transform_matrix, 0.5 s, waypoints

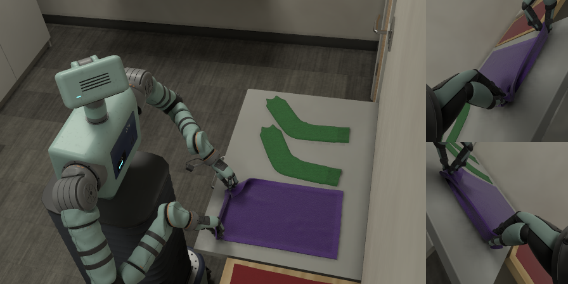R 383 -56 808, 20 8 -98, 91 35 21, 0, tips 13 33 106, 19 43 106, 4 43 107. L 380 141 810, 20 -7 -98, -93 32 -21, 0, tips 12 -34 104, 18 -40 105, 3 -40 106. Base. Camera 786 -986 2320, -25 64 -73, 96 27 -10
right matrix: -0.358 0.913 0.195 0.383 0.934 0.350 0.076 -0.056 0.001 0.209 -0.978 0.808; gripper: 0.000; thumb: 0.013 0.033 0.106; index: 0.019 0.043 0.106; middle: 0.004 0.043 0.107
left matrix: -0.323 -0.925 0.198 0.380 -0.946 0.316 -0.068 0.141 0.000 -0.209 -0.978 0.810; gripper: 0.000; thumb: 0.012 -0.034 0.104; index: 0.018 -0.040 0.105; middle: 0.003 -0.040 0.106
base: 0.000 0.000 0.000

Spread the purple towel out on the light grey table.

right matrix: -0.358 0.914 0.190 0.380 0.934 0.350 0.075 -0.056 0.001 0.204 -0.979 0.806; thumb: 0.017 0.065 0.090; index: 0.016 0.024 0.096; middle: 0.004 0.034 0.100
left matrix: -0.323 -0.927 0.190 0.376 -0.946 0.317 -0.063 0.142 -0.001 -0.200 -0.980 0.806; thumb: 0.016 -0.060 0.091; index: 0.015 -0.023 0.095; middle: 0.004 -0.033 0.100
base: 0.000 0.001 0.001
